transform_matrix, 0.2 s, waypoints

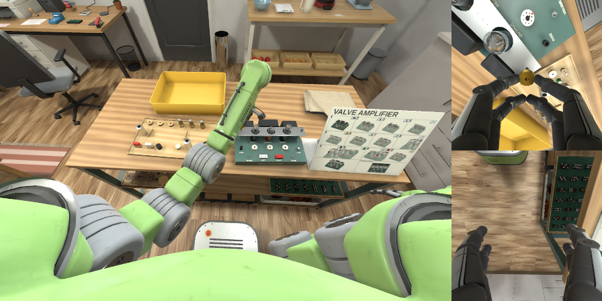R 217 -594 868, 0 0 -100, 100 3 0, 126, tips 18 -74 147, 18 74 147, -18 74 147, -18 -74 147. L 565 -39 939, 11 14 -98, -78 62 0, 21, tips 18 18 146, 18 -19 146, -18 -8 143, -18 7 143. Base. Camera 101 0 1462, 52 2 -86, 4 -100 0
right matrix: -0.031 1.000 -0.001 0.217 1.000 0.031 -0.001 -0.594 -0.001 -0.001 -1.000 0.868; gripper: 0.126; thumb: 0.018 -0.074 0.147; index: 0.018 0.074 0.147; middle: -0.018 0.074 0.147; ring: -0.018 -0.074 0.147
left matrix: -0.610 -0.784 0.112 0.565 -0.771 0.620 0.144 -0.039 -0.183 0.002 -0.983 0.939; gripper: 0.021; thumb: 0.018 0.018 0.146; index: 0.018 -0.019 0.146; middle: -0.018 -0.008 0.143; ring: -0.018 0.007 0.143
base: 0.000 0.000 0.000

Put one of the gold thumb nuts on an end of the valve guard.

right matrix: -0.031 1.000 -0.001 0.217 1.000 0.031 -0.002 -0.594 -0.001 -0.001 -1.000 0.868
left matrix: -0.612 -0.783 0.111 0.566 -0.770 0.622 0.143 -0.038 -0.182 0.002 -0.983 0.938; gripper: 0.006; thumb: 0.018 0.008 0.143; index: 0.018 -0.004 0.142; middle: -0.018 -0.006 0.142; ring: -0.018 0.005 0.142
